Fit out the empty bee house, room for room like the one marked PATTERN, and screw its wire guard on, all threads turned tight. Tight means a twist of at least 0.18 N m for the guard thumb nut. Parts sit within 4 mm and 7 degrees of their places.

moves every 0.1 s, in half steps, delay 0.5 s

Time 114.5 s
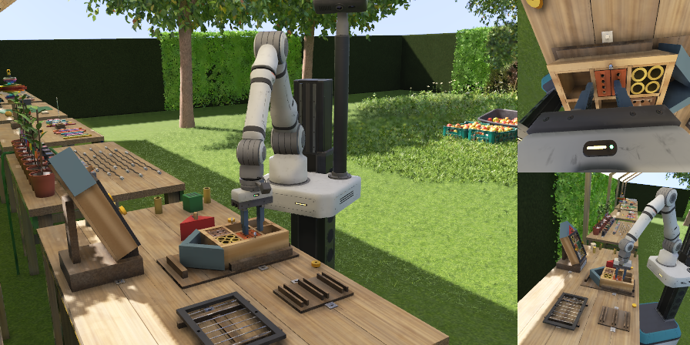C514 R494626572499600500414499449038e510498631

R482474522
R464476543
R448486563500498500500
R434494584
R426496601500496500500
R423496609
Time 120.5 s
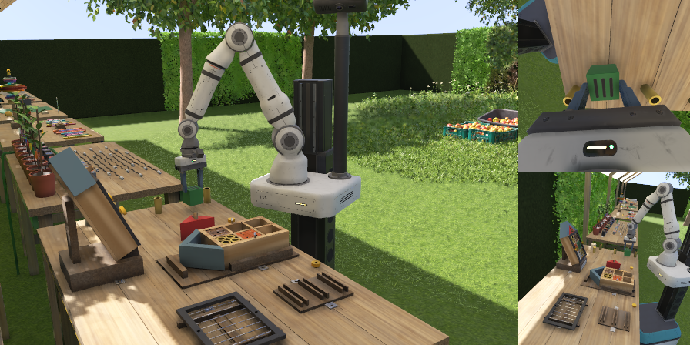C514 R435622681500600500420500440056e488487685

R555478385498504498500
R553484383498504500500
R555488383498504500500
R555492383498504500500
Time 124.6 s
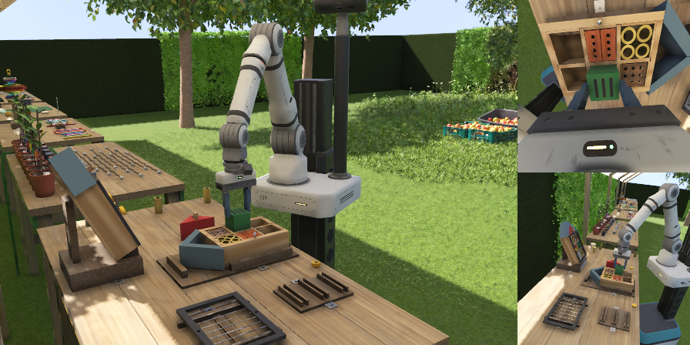C514 R482616584501600500414501449056e507492644

R500510500500500500511
R498502500
hold
hold
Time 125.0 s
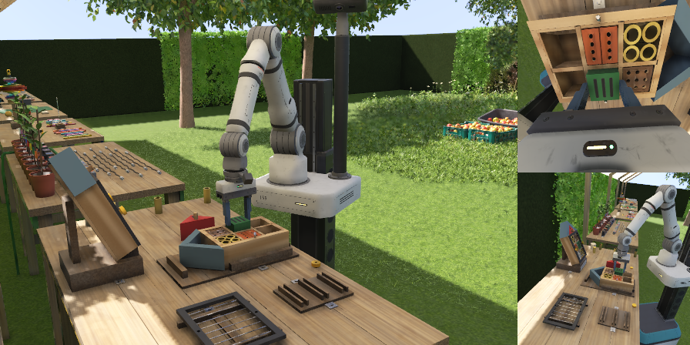C514 R482625584501600499414501449056e505495639

hold
hold
R496482504500500500507
R485466509
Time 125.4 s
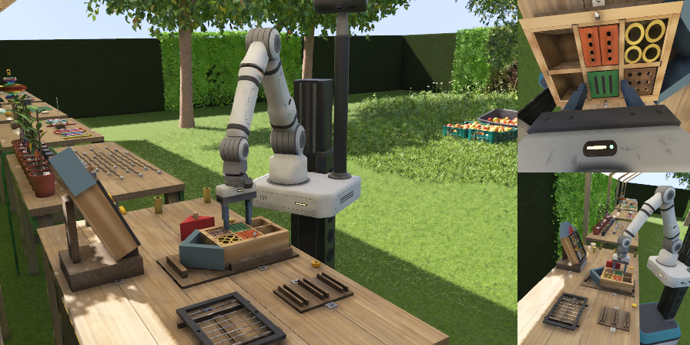C514 R482626584501600499414501449067e504496638

R462464520500502500500
R437472532
R411482544500504500500
R395490552500504500500
R388496558502504500500
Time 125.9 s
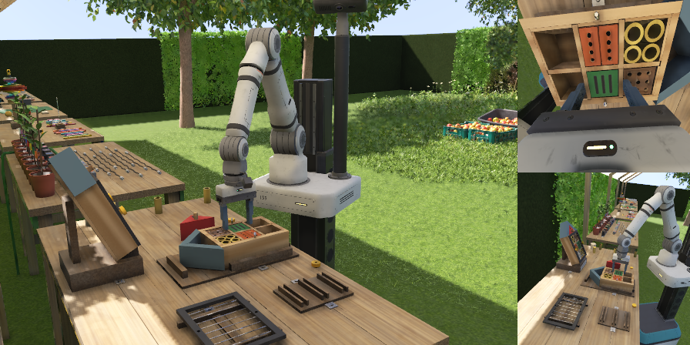C514 R481623585501600499414501449074e505494641

R386498559502506500500
R384500557500506502500
R384500559500506502500
R384502559502506500500
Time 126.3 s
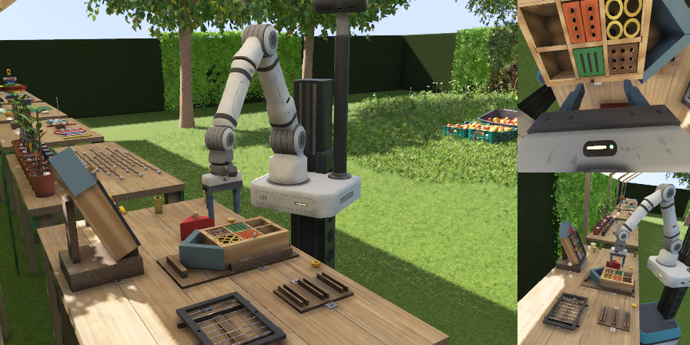C514 R466619592501600499413500451074e498493647

R384502557502506500500
R384502557500506502500
R386500557500508502500
R386500559502508502500
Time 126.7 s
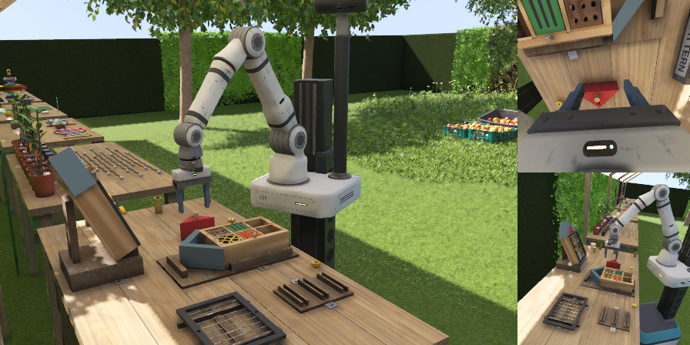C514 R438618606501600499411501455074e487495652

R384502557502506502500
R384502557500506502500
R384500557500506500500
R386500557500506500500
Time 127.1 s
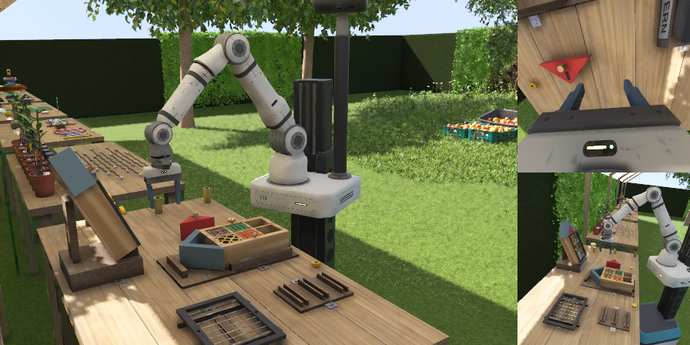C514 R417618617501600499409501458074e474500656

R386502557502506502500
R390500556502506502500
R397500550500504502500
R409502544500504502500
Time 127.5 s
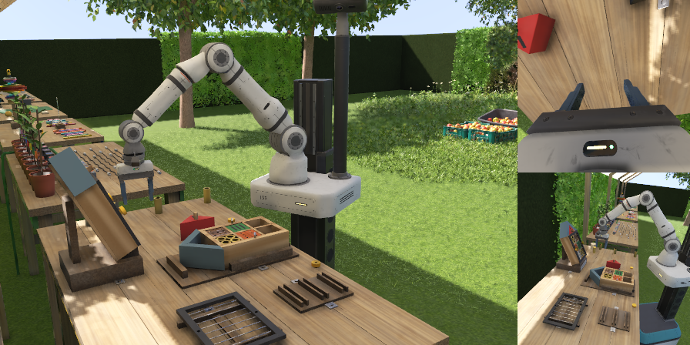C514 R392618629501600499407500463074e460509661

R422506539
R439512532500502502500
R454520524500502500500
R473524513
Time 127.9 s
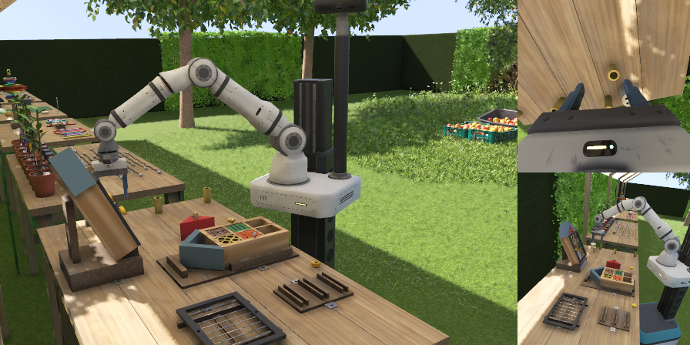C514 R368618641501600500406501467074e447523666

R489524505
R498514500500500502500
hold
hold
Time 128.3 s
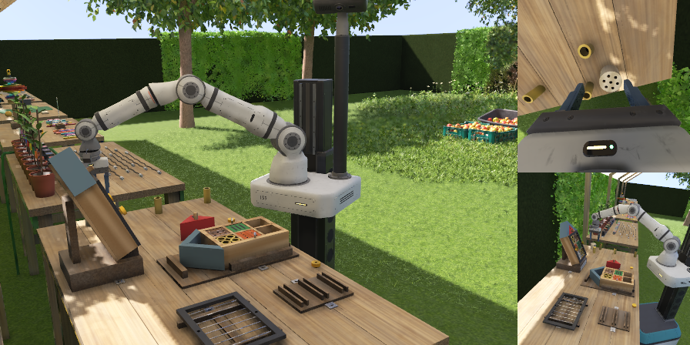C514 R352620649500600500405500468074e438536669

hold
hold
hold
hold
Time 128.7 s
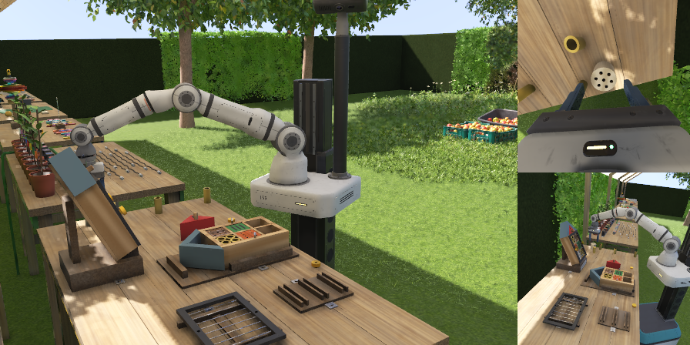C514 R350624650500600500405500469074e436539669

R502518500
R502534502
R502540502
R500534500
R500522500
R500512500
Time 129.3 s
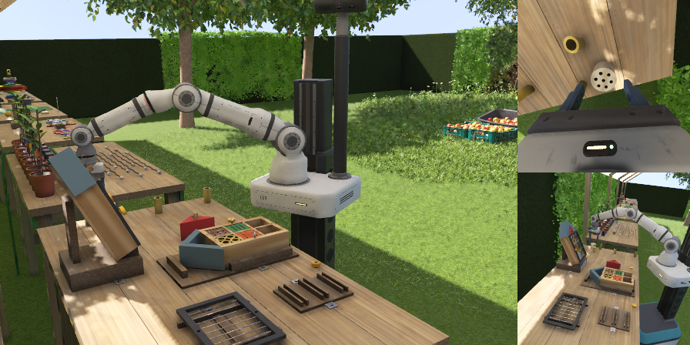C514 R350625650500600500405500469074e436539669

hold
hold
R500498500500498500460
R500498500500498500460
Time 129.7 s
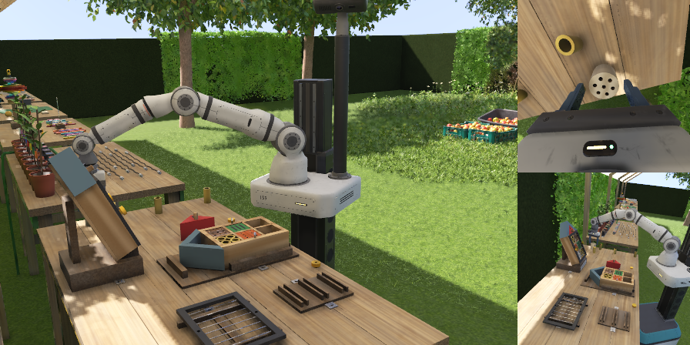C514 R350632650500600500405500469074e435542669

R500500500500500500460
R500500500500500500460
R500500500500500500460
R500500500500500500490
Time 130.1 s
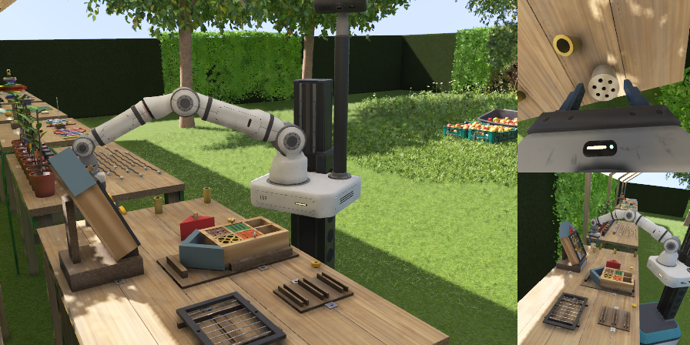C514 R350633650500600500405500468074e435542669

R500500500500500500490
R500500500500500500490
hold
hold
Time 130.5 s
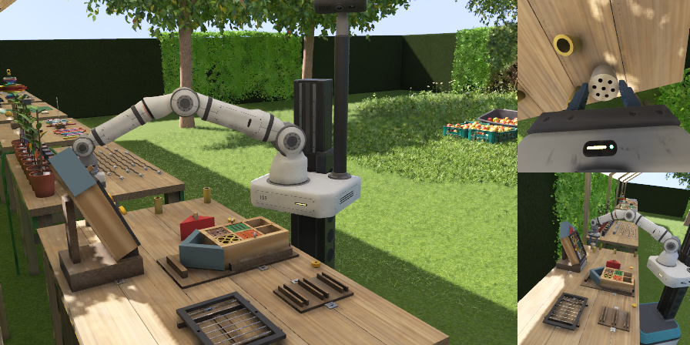C514 R350633650500600500405500468055e435542669

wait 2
R502480500
R502456498
R511432493
R524418484
R549414467
R575420449
R596442437
R607466432500502500500
